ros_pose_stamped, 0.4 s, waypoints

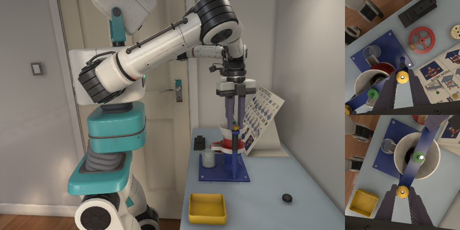R 467 -65 217, 0 0 -100, 100 7 0, 28. L 503 102 216, 0 0 -100, 59 80 0, 27. Base. Camera 186 -839 495, 6 96 -27, 99 -8 -6
right_pose: {position: {x: 0.4672, y: -0.0646, z: 0.2171}, orientation: {x: 0.683, y: 0.731, z: -0.001, w: 0.002}}
right_gripper: {position: 0.0277}
left_pose: {position: {x: 0.5027, y: 0.1016, z: 0.2160}, orientation: {x: 0.313, y: 0.950, z: 0.000, w: 0.001}}
left_gripper: {position: 0.0270}
base: {forward: 0.0000, left: 0.0000, turn_left: 0.000}

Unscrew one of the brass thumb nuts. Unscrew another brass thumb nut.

right_pose: {position: {x: 0.4672, y: -0.0646, z: 0.2181}, orientation: {x: 0.478, y: 0.878, z: -0.001, w: 0.002}}
right_gripper: {position: 0.0000}
left_pose: {position: {x: 0.5027, y: 0.1016, z: 0.2180}, orientation: {x: 0.064, y: 0.998, z: 0.000, w: 0.001}}
left_gripper: {position: 0.0000}
